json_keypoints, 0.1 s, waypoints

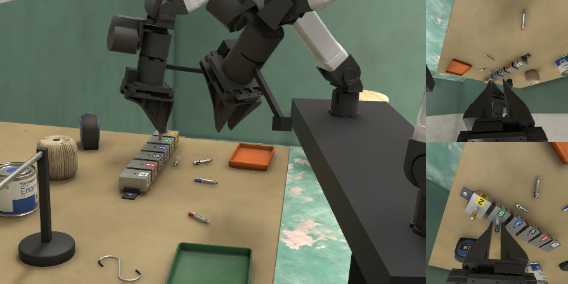R 479 -150 60, 16 6 -98, -31 95 0, 18. L 358 96 145, 36 -52 -77, 82 57 0, 24. Camera 419 1121 461, -4 -95 -32, -100 2 4
{"right": {"points": [459.6, -157.2, 178.3, 485.1, -168.4, 60.1, 473.5, -132.5, 60.2]}, "left": {"points": [314.6, 158.8, 237.5, 376.1, 108.9, 144.7, 340.2, 84.1, 144.5]}}

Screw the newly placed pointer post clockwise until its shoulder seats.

{"right": {"points": [465.7, -167.1, 178.4, 493.1, -163.6, 60.1, 463.8, -139.9, 60.0]}, "left": {"points": [315.3, 159.8, 236.6, 376.1, 109.1, 143.8, 340.0, 84.6, 143.8]}}
